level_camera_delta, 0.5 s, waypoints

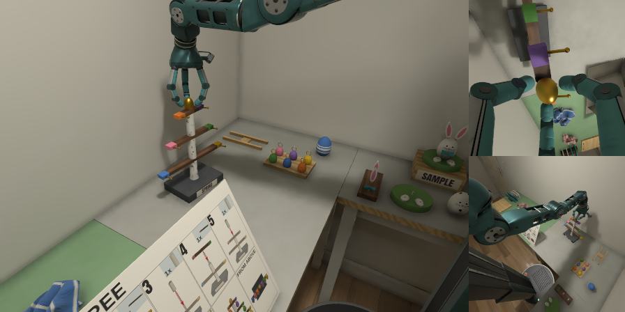R -131 312 809, 3 97 -25, 27 -24 -93, 37, tips 0 -27 152, 23 13 152, -23 14 152. Base. Camera 617, 1 53 85, 100 -1 0

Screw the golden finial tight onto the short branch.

R500499500500500500484t500509500i494496500m508496500
